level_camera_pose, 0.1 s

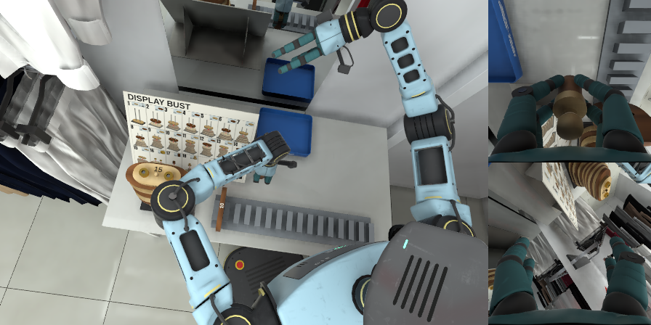R 156 531 468, -77 64 -4, -42 -56 -71, 112, tips 19 -66 131, 19 66 131, -19 66 131, -19 -66 131. L 144 892 286, 0 100 -1, -13 -1 -99, 13, tips 20 14 129, 19 -15 130, -19 -16 130, -19 16 130. Base. Camera 1006, 9 94 34, 100 -9 0
R539633367423564496458444429112t500500500i500500500m500500500r500500500 L536723322500600499487499401013t500500500i500500500m500500500r500500500 B500500500

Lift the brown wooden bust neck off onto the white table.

L539740322500600500487500401000t499494498i500510496m500511496r500488495
